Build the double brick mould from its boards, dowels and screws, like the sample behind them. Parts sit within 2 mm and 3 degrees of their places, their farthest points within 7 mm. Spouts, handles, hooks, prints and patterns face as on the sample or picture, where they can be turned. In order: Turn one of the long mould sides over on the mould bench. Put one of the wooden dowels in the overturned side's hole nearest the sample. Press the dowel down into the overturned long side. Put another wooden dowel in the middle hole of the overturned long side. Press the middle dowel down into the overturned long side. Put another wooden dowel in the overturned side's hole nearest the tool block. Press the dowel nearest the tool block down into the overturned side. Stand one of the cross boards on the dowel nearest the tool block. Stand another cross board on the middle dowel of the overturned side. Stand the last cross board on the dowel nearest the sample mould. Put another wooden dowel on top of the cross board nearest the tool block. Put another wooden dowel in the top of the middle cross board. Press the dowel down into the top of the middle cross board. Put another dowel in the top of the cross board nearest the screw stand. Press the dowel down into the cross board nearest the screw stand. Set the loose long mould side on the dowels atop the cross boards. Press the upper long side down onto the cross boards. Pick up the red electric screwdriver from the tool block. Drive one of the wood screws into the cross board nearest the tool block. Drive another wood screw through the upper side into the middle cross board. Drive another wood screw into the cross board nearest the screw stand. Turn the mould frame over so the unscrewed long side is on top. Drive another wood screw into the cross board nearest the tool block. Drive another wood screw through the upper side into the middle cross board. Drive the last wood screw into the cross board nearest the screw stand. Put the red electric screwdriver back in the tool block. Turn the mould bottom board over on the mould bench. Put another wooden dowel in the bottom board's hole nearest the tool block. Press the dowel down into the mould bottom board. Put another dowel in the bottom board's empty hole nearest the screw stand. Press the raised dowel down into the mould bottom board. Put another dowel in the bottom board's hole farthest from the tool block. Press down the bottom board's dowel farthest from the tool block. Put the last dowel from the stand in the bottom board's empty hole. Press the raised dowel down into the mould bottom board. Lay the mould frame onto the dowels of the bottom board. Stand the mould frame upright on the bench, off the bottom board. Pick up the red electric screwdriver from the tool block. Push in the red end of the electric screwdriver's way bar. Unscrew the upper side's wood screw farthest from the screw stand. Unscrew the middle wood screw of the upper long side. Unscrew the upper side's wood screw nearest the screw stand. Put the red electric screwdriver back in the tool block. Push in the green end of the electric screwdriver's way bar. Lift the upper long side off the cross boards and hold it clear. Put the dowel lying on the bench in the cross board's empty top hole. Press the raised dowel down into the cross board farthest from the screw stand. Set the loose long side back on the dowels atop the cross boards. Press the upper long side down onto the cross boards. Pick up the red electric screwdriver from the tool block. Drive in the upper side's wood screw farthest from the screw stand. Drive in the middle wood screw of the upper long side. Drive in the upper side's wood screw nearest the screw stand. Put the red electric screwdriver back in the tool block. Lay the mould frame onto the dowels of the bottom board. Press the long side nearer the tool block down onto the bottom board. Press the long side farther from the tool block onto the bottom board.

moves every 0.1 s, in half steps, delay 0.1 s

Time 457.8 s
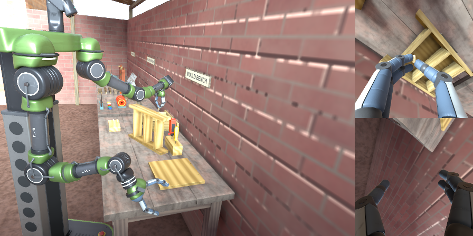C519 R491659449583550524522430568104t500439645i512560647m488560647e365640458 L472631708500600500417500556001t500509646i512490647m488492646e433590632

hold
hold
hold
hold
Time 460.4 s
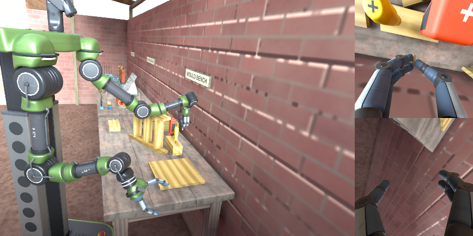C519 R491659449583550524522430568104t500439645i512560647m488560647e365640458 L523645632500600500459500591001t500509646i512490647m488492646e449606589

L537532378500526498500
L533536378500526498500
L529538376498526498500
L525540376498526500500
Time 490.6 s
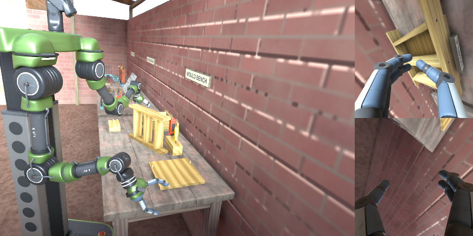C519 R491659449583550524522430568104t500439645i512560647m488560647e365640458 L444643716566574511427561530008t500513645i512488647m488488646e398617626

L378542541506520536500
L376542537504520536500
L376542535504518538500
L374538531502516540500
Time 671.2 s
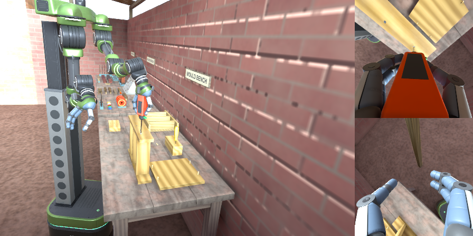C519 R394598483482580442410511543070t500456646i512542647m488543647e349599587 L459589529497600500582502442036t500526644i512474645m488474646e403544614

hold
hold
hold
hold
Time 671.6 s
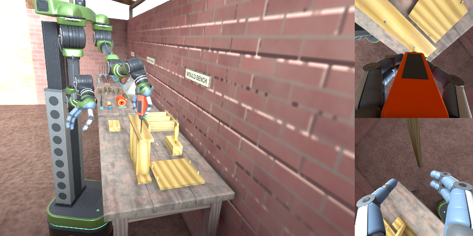C519 R394598483482580442410511543070t500456646i512542647m488543647e349599587 L459589529498600499582502442036t500526644i512474645m488474646e403546615

L496496500502500498500
L492500500502500496500
L492504500
L494508502
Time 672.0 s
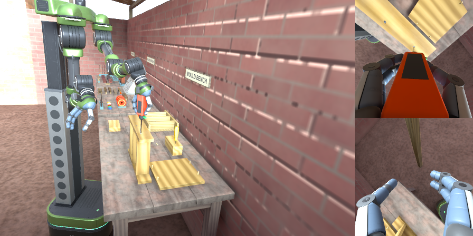C519 R394598483482580442410511543070t500456646i512542647m488543647e349599587 L458589529499600500582501442036t500526644i512474645m488474646e403545614

L496508504500500498500
hold
hold
hold
L498512504
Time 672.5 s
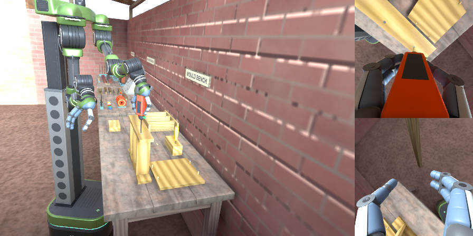C519 R394598484482580442410511543070t500456646i512542647m488543647e349599587 L458590529500600500581500442036t500526644i512474645m488474646e402546614

L498518504
L498524504
L498528504
L498530504
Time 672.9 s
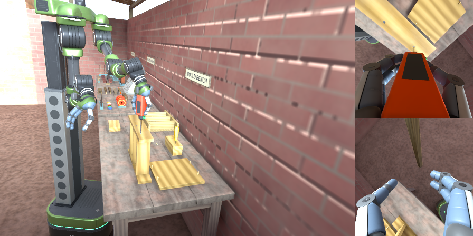C519 R394598484483580442410511543070t500456646i512542647m488543647e349599587 L458590529500600500581500442036t500526644i512474645m488474646e402545614

L498532504
hold
hold
hold
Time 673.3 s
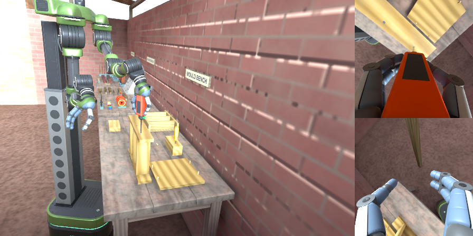C519 R394598484483580442410511543070t500456646i512542647m488543647e349599587 L458590529500600500580500441035t500526644i512474645m488473646e402545614

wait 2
L498534506
L498536506
L498538506
L498540506
L498542506
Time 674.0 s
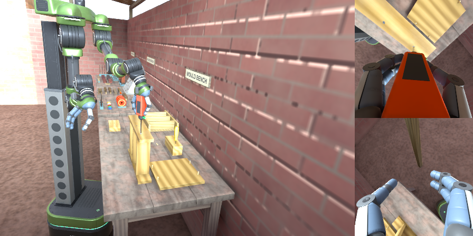C519 R394598484483580442410511543070t500456646i512542647m488543647e349599587 L458590529500600500580500440035t500526644i512474645m488473646e402545614

hold
hold
hold
hold
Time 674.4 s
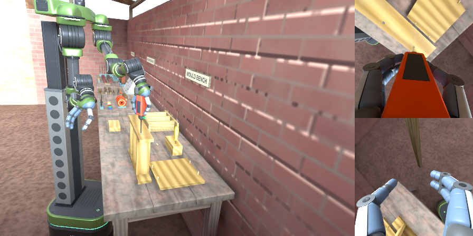C519 R393598484483580442410511543070t500456646i512542647m488543647e349599587 L458590529500600500580500440035t500526643i512474645m488473646e403545614

L498544506
hold
hold
L498542506
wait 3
L498546506
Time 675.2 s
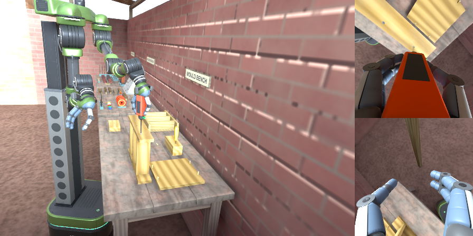C519 R393598484483580442410511543070t500456646i512542647m488543647e349599587 L458590529500600500580500440035t500526643i512474645m488473646e403545614

L498548506
L498552506
L498554506
hold
hold
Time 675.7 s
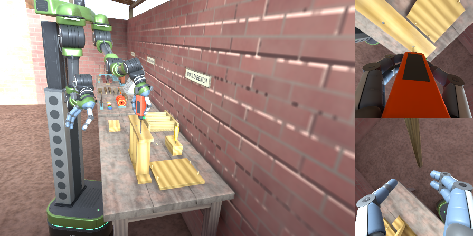C519 R393598484483580442410512543070t500456646i512542647m488543647e349599587 L458590529501600500580499439035t500526643i512474645m488473646e403544614

hold
hold
L498556506
hold
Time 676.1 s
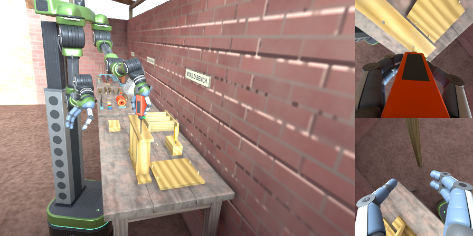C519 R393598484483580442410512543070t500456646i512542647m488543647e349599587 L458590529501600500581499441035t500526643i512473645m488473646e403544614

hold
hold
hold
hold
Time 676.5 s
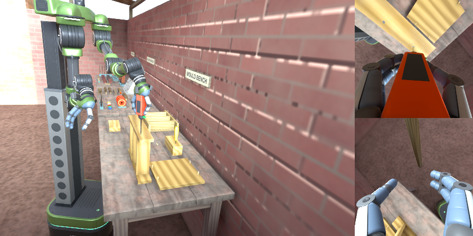C519 R393598484483580442410512543070t500456646i512542647m488543647e349599587 L458589529501600500581499441035t500526643i512473645m488473646e403544613

hold
hold
hold
hold
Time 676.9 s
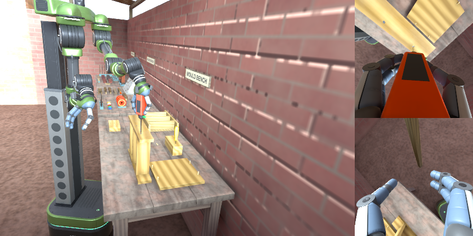C519 R393598484483580442410512543070t500456646i512542647m488543647e349599587 L458589529501600500581499441035t500526643i512473645m488473646e403544613

hold
hold
hold
hold
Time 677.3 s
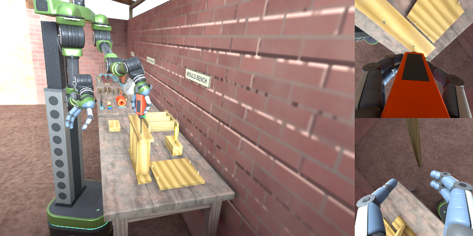C519 R393598484483580442410512543070t500456646i512542647m488543647e349599587 L458589529501600499581499441035t500525643i512473645m488473646e403544613

hold
hold
hold
hold
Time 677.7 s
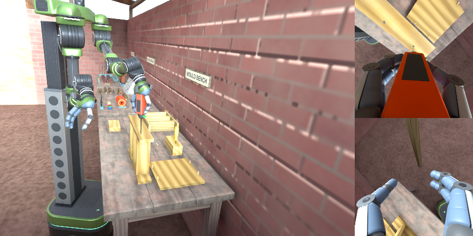C519 R393598484483580442410512543070t500456646i512542647m488543647e349599587 L458588529501600499581499441035t500525643i512473645m488473646e403544613

hold
hold
hold
hold
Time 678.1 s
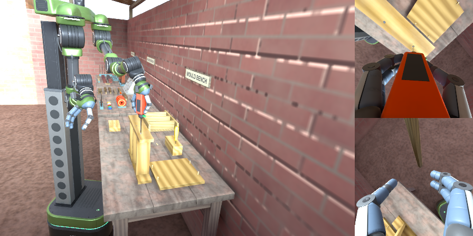C519 R393598484483580442410512543070t500456646i512542647m488543647e349599587 L458588529501600499581499441035t500525643i512473645m488473646e403543613

hold
hold
hold
hold
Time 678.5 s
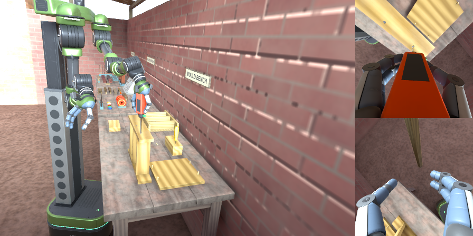C519 R393598484483580442410512543070t500456646i512542647m488543647e349599587 L458587529501600499581499441035t500525643i512473645m488473646e403543613

hold
hold
hold
hold
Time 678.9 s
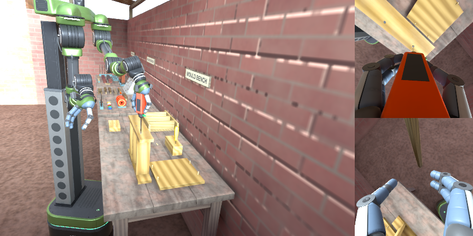C519 R393598485483580442410512543070t500456646i512542647m488543647e349599587 L458587529501600499581499441035t500525643i512473645m488473646e403543613

hold
L508504496500500500500
hold
hold
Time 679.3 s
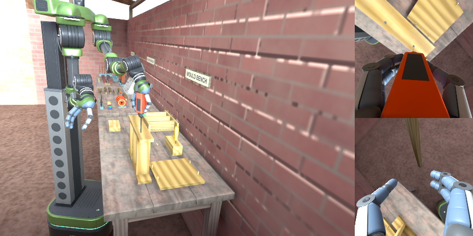C519 R393598484483580442410511543070t500456646i512542647m488543647e349599587 L458587528501600500581500441036t500525643i512473645m488473646e403543613

Lt500469486i500527491m500528490
hold
hold
hold
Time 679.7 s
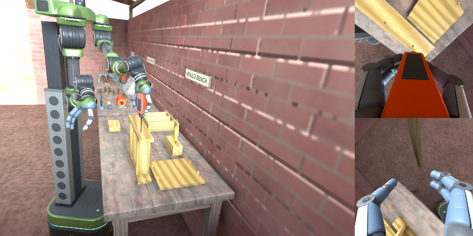C519 R394598484482580442410511543070t500456646i512542647m488543647e349599587 L459586528500600501581501441036t500525643i512472645m488472646e403542613

hold
hold
hold
hold
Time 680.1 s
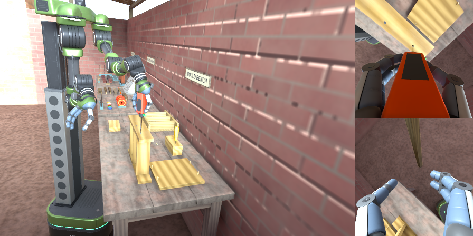C519 R394598484483580442410511543070t500456646i512542647m488543647e349599587 L459586528500600501581500441036t500525643i512472645m488472646e403542613

hold
hold
hold
hold
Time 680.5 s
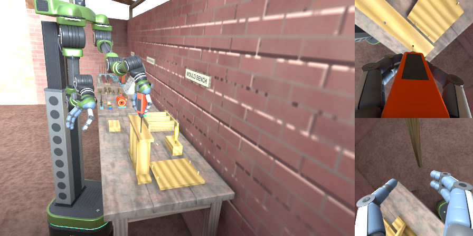C519 R394598484483580442410511543070t500456646i512542647m488543647e349599587 L459586528500600501581500441036t500525643i512472645m488472646e403542613

hold
hold
hold
hold
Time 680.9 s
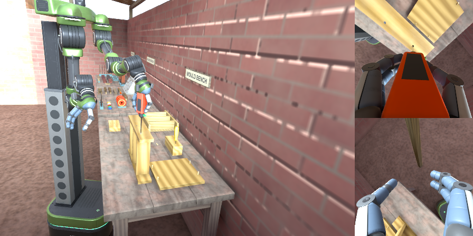C519 R394598484483580442410511543070t500456646i512542647m488543647e349599587 L459586528500600501581500441036t500525643i512472645m488472646e403542613

hold
hold
hold
hold
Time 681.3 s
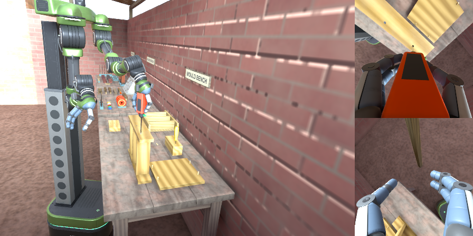C519 R394598484483580442410511543070t500456646i512542647m488543647e349599587 L459586528500600501581500441036t500525643i512472645m488472646e403542613

hold
hold
hold
hold
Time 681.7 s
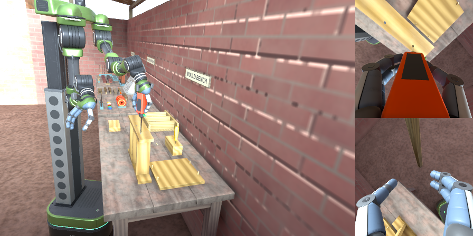C519 R394598484483580442410511543070t500456646i512542647m488543647e349599587 L459586528500600501581500441036t500525643i512472645m488472646e403542613

hold
hold
hold
hold
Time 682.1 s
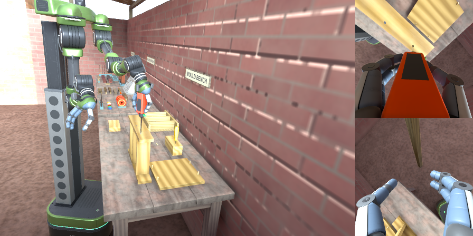C519 R394598484483580442410511543070t500456646i512542647m488543647e349599587 L459586528500600501581500441036t500525643i512472645m488472646e403542613

hold
hold
hold
hold
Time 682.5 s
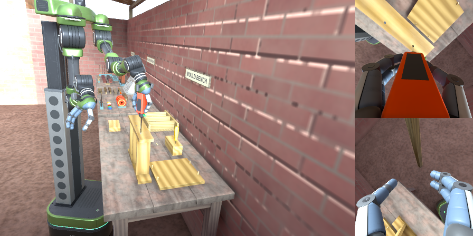C519 R394598484483580442410511543070t500456646i512542647m488543647e349599587 L459586528500600501581500441036t500525643i512472645m488472646e403542613

hold
hold
hold
hold
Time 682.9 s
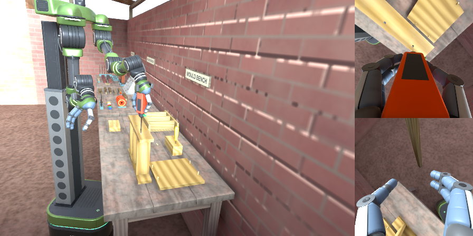C519 R394598484483580442410511543070t500456646i512542647m488543647e349599587 L459586528500600501581500441036t500525643i512472645m488472646e403542613

hold
hold
hold
hold
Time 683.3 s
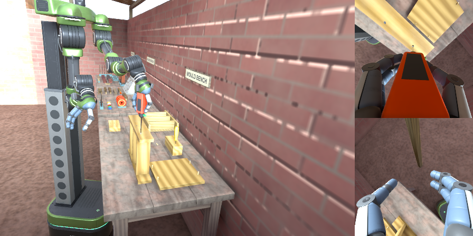C519 R394598484483580442410511543070t500456646i512542647m488543647e349599587 L459586528500600501581500441036t500525643i512472645m488472646e403542613

L500500500
L500492500
L500484500
L500478502
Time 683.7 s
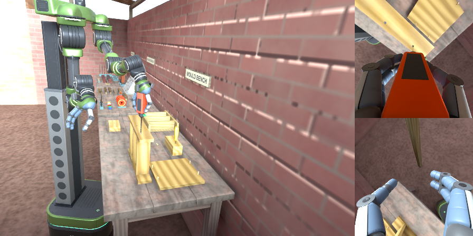C519 R394599484482580442410511543070t500456646i512542647m488543647e349599587 L459586528500600501581501441036t500525644i512472645m488473646e403542613

hold
L498486502
hold
hold
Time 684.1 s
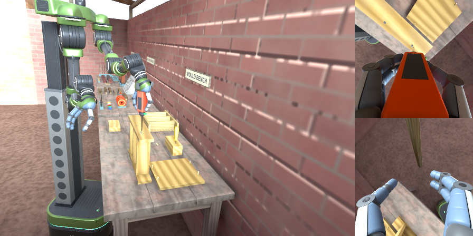C519 R394598483482580442410511543070t500456646i512542647m488543647e349599587 L459584528501600500581499441036t500526644i512473645m488473646e403543613

hold
hold
L498502502
L498508504
L496512504
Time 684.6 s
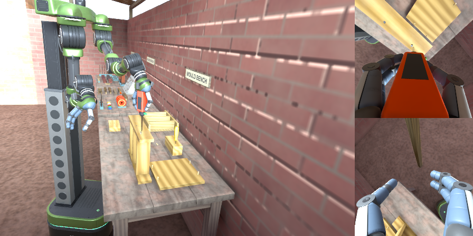C519 R394598483482580442410511543070t500456646i512542647m488543647e349599587 L459584527501600499581499441036t500526644i512473645m488473646e402543613

L496512504
L496512502
L498512502
L498512504
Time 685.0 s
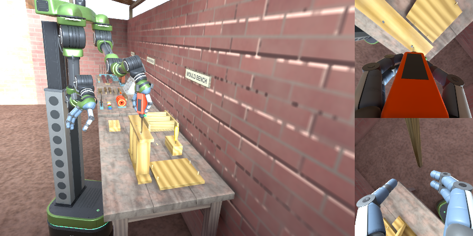C519 R394598483482580442410511543070t500456646i512542647m488543647e349599587 L459587528501600499581499441036t500526644i512473645m488473646e402544613

L498512504
L496514504
L496514504
L496518504
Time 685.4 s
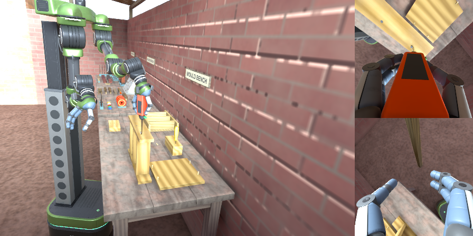C519 R394598484482580442410511543070t500456646i512542647m488543647e349599587 L459589527501600499581499441036t500526644i512473645m488473646e402544614

L498522502
hold
L498524504
hold
